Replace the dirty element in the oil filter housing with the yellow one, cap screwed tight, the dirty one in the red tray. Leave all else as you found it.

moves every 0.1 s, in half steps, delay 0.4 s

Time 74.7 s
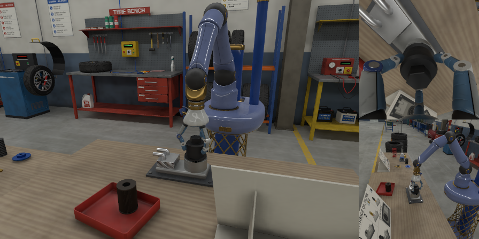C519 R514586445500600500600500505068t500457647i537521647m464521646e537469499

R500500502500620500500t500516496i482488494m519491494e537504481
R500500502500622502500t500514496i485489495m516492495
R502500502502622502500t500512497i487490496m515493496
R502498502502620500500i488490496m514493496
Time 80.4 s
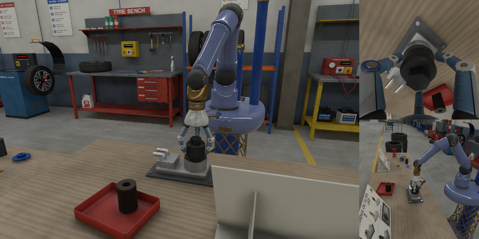C519 R515587445499600500497500400078t500453646i540524647m459523646e551470493

R502500500500380498500
R500500500498380498500
R500500502498388498500
R500500502500428498500
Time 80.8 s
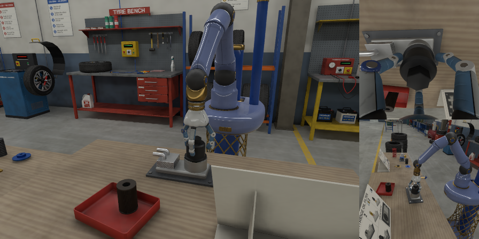C519 R515587445499600500575500434078t500453646i540524647m459523646e544469496

R500500500500472500500
hold
hold
R500498500500504500500t500503500i498498500m503499500
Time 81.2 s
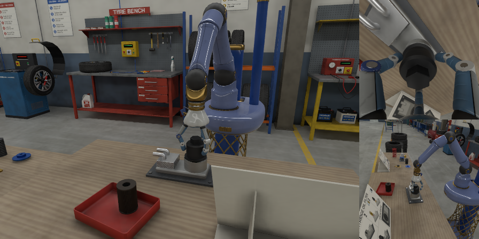C519 R515587446500600500600500510078t500453646i540524647m459523646e537469500

R500498500500506500500t500508500i493496500m507496500
R500500500500508500500t500505500i497498500m504498500
R500500502500508500500t500508499i490494498m510494498
R500500502500514500500t500518495i478487492m522488493e509500494
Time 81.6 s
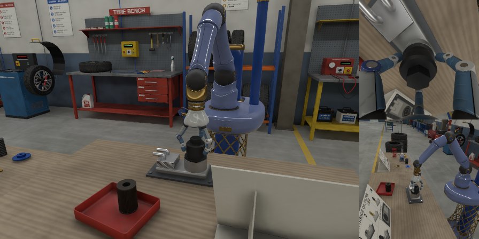C519 R515587445500600500599500514077t500454646i540523647m459523646e536469500

R500500502500528500500t500530490i465480484m534481485
R500500500500560500500t500531489i465480483m535480483
R500498500502592500500m534480483
R500498500502608500500i466480483
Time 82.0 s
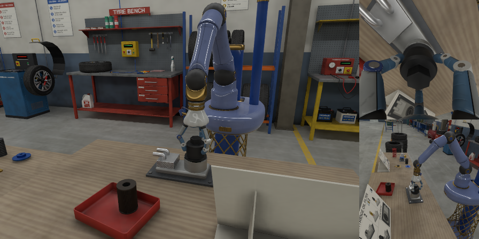C519 R514587445500600499600500509065t500458646i535520646m466520646e536469500

R502500502502610502500
R502498502500612502500
R500498502500612500500
R500498502500612500500
